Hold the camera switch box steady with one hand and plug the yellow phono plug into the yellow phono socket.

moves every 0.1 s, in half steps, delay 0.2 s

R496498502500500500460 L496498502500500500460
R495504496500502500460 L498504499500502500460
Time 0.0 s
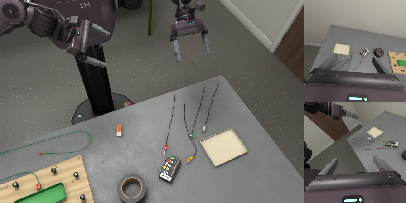C555 R467644406575563518497530405110e350629372 L545649404525567430409491459110e544623521

R493514490499506502460 L500512493500506500460
R490528480498512503460 L500526483500510497460
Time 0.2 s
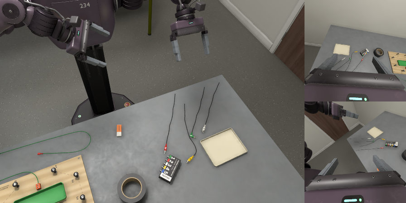C555 R467645406575563517497530405103e350629372 L545650404524568430409491459107e544623521

R487542468496518502460 L502540474500516497460
R482558454495526504460 L502554464501524498460
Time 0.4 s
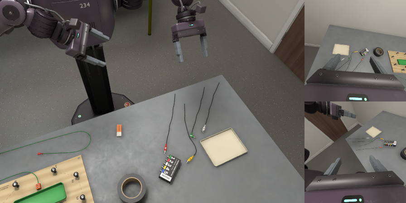C555 R466648404575564513492529405074e349630372 L545653402522567430408491463079e544622521

R479572444495532506460 L504568458501528498460
R477580438494534508474 L506578452500532497464
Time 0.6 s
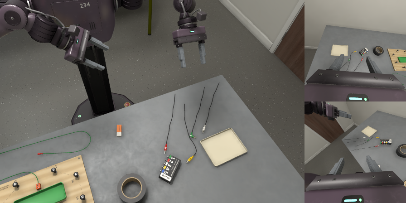C555 R465654398575565505483527405055e346632373 L546659398516568428405492471064e545622520

R475582436492536507500 L506582449500534497500
R474582438492536507500 L506582449501534496500
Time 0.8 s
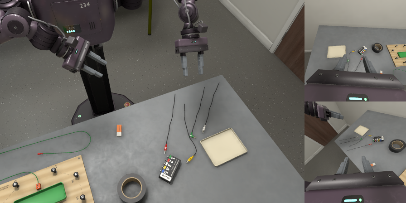C555 R463663391573568494470524408028e344635375 L547668392508568427402493482036e547622518

R474580438492536507500 L506582449501532496500
R472580437492538507500 L506582449500534497500
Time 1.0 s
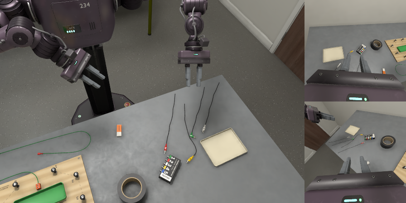C555 R460672384570569482457521412029e342639376 L548677386500568427400494495028e550623512

R471582436494538508500 L506582449500534497500
R472580437494536508500e508526503 L507582450500534497500
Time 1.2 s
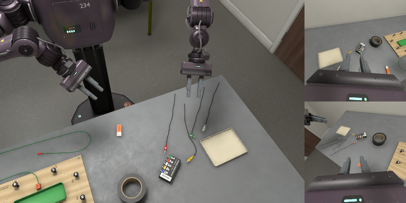C555 R457682377565570471444518419029e342643376 L549686380491568428400495508028e554626505

R471580438492536507500 L507582450501534496500
R471580438492536507500 L507582450501532496500
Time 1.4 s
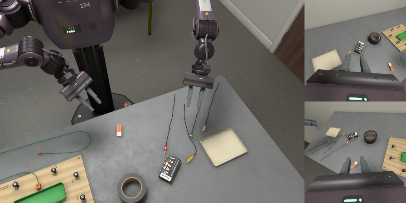C555 R455691370558572461433514427029e342646377 L550696375482569430402496521028e557631498

R471582438492536507500 L504582451502532497500
R470580440492536507500 L506582452502532497500
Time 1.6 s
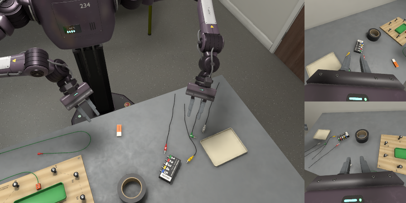C555 R452700363550572451423510437029e343650377 L551705369474569433406498533028e559636489

R470578440494536508500 L506582452500532497500e496546402
R474570448494532508500 L508580453500532497500
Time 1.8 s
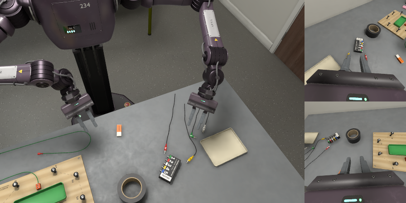C555 R449709356540572443415506448029e344654378 L552715363467570437411498545028e560643479

R478558459494526505500 L510576453501532496500
R481540468496520502500 L507570460501528496500
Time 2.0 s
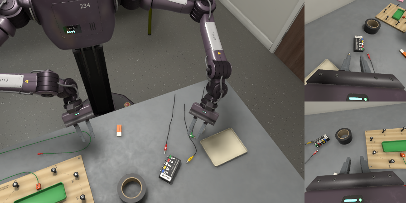C555 R446717349530572437409502459029e347657378 L553724358459570442417499556028e558647467

R486528479497514500500 L506556469501522496500
R492514491497506500500 L504540478501516498500
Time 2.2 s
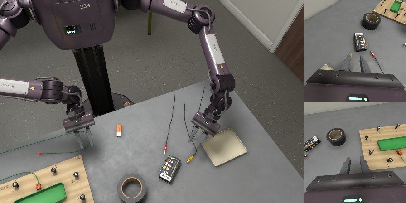C555 R444723345524571434406501466029e348659378 L554733353453571447424499565028e555651455

L504524485500510497500
R499498502500500500500 L502512494500506497500
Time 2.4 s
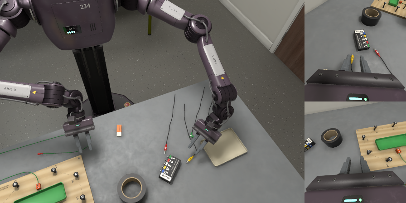C555 R443725344522571433405500469029e349659378 L554738350450571451429499570028e551653445

hold
R499498502
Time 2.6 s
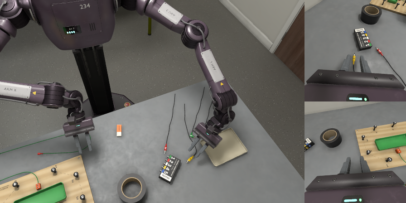C555 R443725344522571433405500469029e349659378 L555739349449572452431500572028e548653441

hold
hold
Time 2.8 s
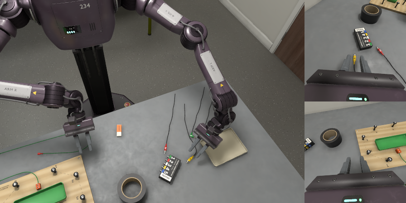C555 R443725344522571433405500469029e349659378 L555739349449572452431500572028e548653440

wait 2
R496498502 L495498504
L494496505
hold
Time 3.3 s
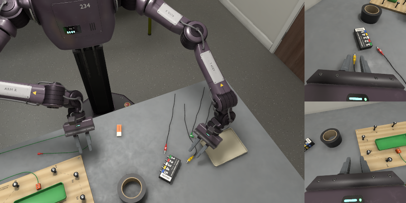C555 R443725344522571433405500469029e349659378 L555739349450572452431500572028e548653441

L495496504
hold
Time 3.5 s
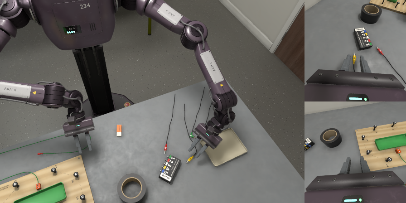C555 R443724344522571433405500469029e349659378 L555739349450572452431500572028e549653441

hold
L496506499
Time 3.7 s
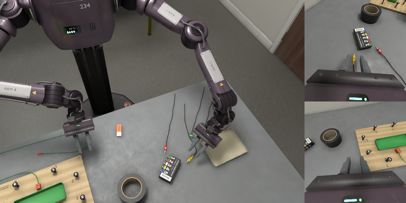C555 R443724344522571433405500469029e349659378 L554739349450572452431500572028e549653441

L492516497
L489528492
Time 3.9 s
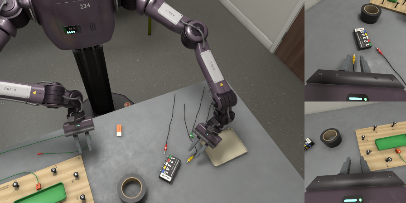C555 R443724344522571433405500469029e349659378 L554740349450572452431500572028e548654441

L488534489
L487534490
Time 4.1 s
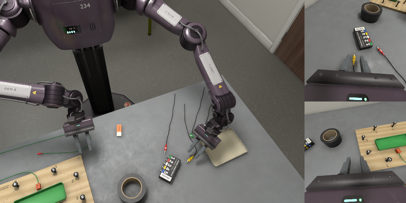C555 R443724344522571433405500469029e349659378 L554743348450572452431500572028e546655438

L489528494
L491516498
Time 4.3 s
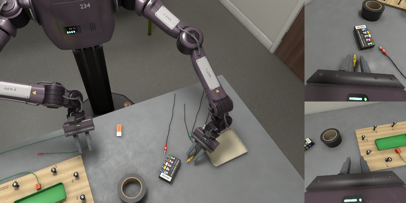C555 R443725344522571433405500469029e349659378 L553747346449572452431500572028e543658435

L493506502
hold
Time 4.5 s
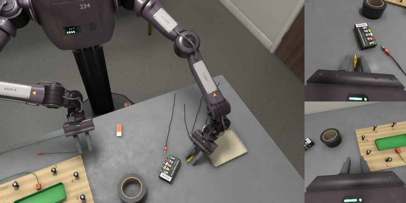C555 R443725344522571433405500469029e349659378 L552750346449572452431500572028e541660433

L498498503
L498498503500500500471
